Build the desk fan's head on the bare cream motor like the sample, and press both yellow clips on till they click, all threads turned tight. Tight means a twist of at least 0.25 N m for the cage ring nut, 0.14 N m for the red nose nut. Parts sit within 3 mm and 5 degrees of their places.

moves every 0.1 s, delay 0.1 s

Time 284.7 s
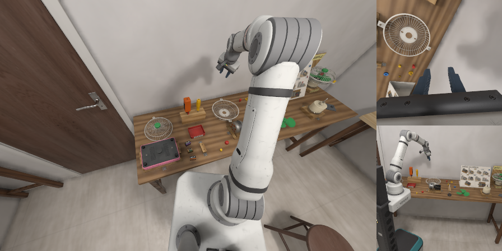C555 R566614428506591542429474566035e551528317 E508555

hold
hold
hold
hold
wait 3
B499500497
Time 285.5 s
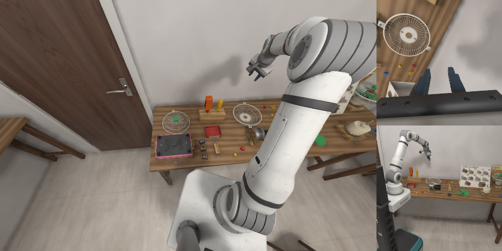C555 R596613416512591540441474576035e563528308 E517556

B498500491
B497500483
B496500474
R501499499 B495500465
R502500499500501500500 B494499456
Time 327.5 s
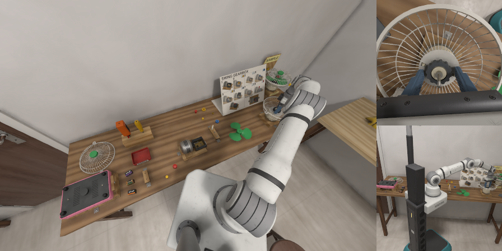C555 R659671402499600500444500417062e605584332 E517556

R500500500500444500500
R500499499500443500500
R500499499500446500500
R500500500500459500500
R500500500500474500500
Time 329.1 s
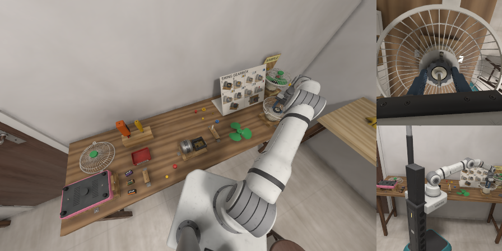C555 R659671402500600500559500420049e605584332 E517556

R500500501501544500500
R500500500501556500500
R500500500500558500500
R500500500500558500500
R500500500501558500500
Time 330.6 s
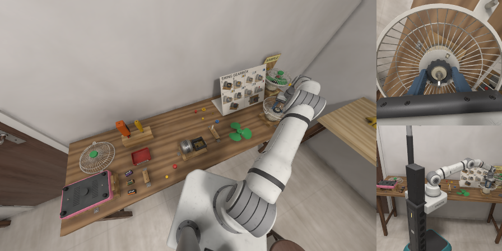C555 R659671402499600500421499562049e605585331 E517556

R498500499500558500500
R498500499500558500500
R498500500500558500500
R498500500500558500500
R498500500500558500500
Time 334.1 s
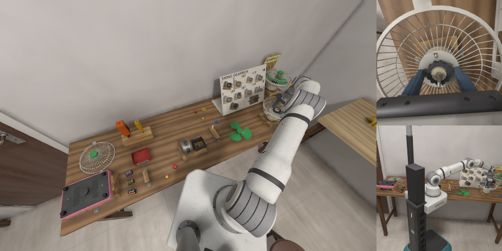C555 R659671402499600500458500591062e605584332 E517556

R500500499500443500500
R500500499500443500500
R500499500500444500500
R500499500500444499500
R500499500500443499500
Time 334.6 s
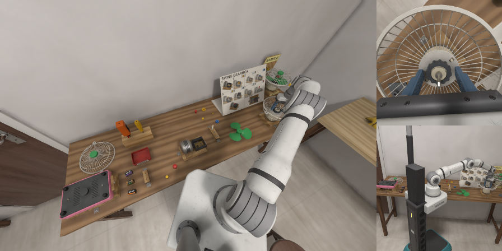C555 R659671402499600500401499513062e606584331 E517556

R500500500500443500500
R500499500500443500500
R500500500500444500500
R499499500500444500500
R500500500500443500500
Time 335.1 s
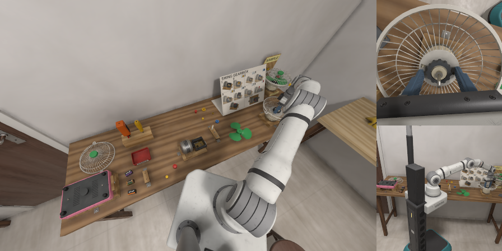C555 R659671402499600500436500423062e605584332 E517556

R500500500500443500500
R500500499500443500500
R500499499500444500500
R500499500500446500500
R500499500500459499500
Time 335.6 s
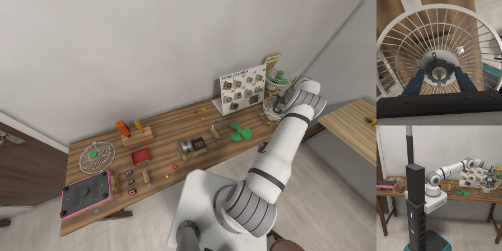C555 R659671402499600500530500405062e605584331 E517556

R500500500500475500500
R500500500500488500500
hold
hold
R499499499500501500460
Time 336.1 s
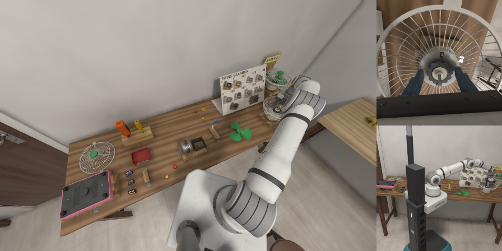C555 R659671402500600500560500420062e605585332 E517556

R500499499500501500460
R500499500500500500460
hold
R500500500500500500460
R499500500500500500490
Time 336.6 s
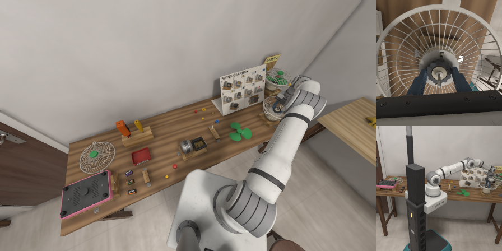C555 R659671402500600500560500420050e605584332 E517556

R499500500500504500490
R499500500500523500490
R499500500501544500500
R500500500501555500500
R500500500500558500500
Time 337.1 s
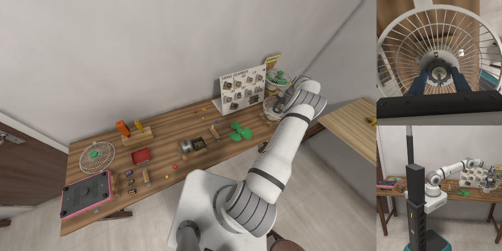C555 R659671402500600500523500403049e605584331 E517556

R500500500500558500500
R500500500500558500500
R500500500501558500500
R500500500501558500500
R499500499501558500500
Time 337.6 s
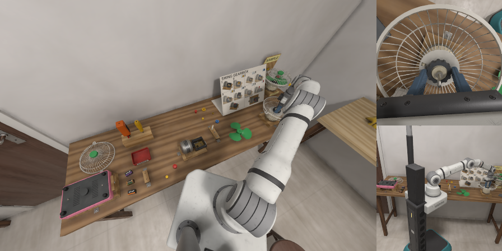C555 R659671402500600500429499430049e605585331 E517556

R499500499501558500500
R499500499500558500500
R499500499500558500500
R499500499500558500500
R499500499500558500500
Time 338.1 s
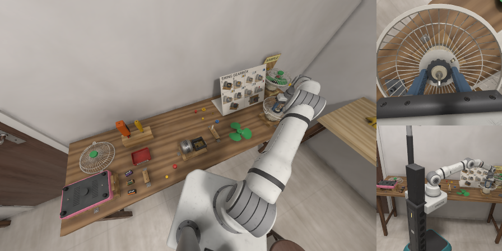C555 R659671402499600500403499525049e605585331 E517556

R499500499500558500500
R498500499500558500500
R498500499500558500500
R498500500500558500500
R498500500500558500500
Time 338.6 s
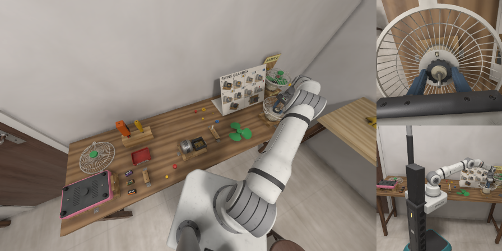C555 R659671402500600500472500596049e605584331 E517556

R498500500500558500500
R498500500500558500500
R498500500500558500500
R498500500500557500500
R498500500500557500500
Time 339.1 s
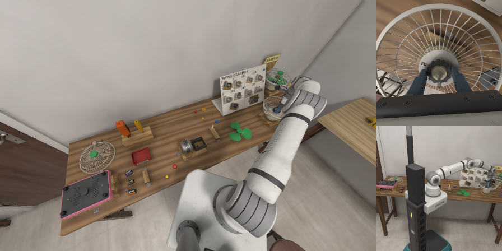C555 R659671402500600500568500574049e605584331 E517556

R498500501500558500500
R498500501500558500500
R499500501500558500500
R499500501501554500500
R499500501501535500500
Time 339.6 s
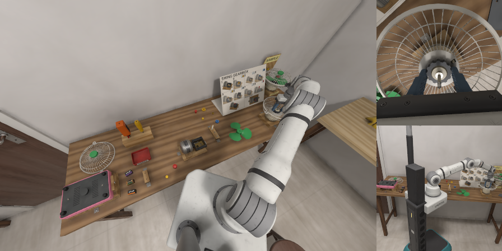C555 R659671402500600500598500481049e605584332 E517556

R499500501500514500500
hold
hold
R499500501500500500513
hold
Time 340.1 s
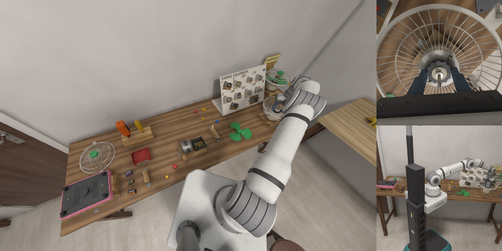C555 R659671402500600500592500460049e605584332 E517556

hold
hold
R500499499500496500500
R500499500500478500500
R500499500500458500500
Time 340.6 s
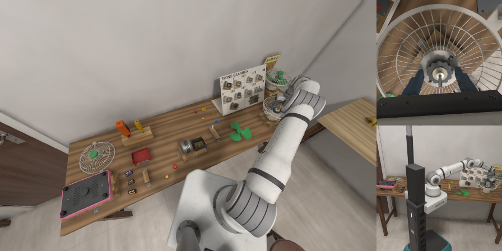C555 R659671402500600500593500464062e605584332 E517556

R500500500500447500500
R500500499500444501500
R500499499500444501500
R500499500500445500500
R500499500500445500500
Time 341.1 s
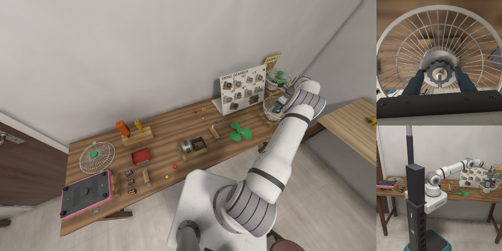C555 R659671402499600500584501554062e605584332 E517556

R500500500500444500500
R500500500500444500500
R500500500500447500500
R500499500500460500500
R500500499500475500500
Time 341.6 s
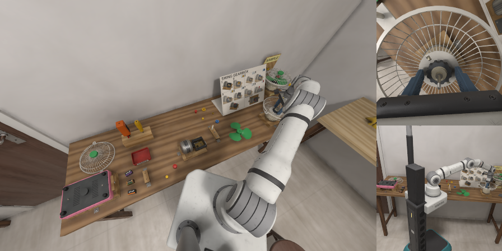C555 R659671402500600500504500600062e605584332 E517556

R500500499500488500500
hold
hold
R500499500500501500460
R500499500500501500460
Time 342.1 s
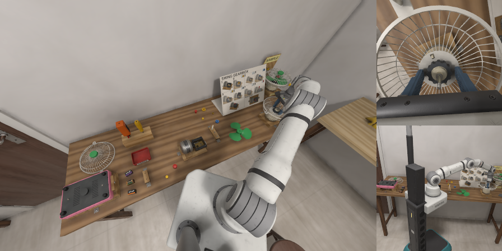C555 R659671402500600500488500599062e605584331 E517556

R500500500500500500460
R500500500500500500460
R500500500500500500490
R500500500500500500490
R500500500500504500490
R500500500500523500500
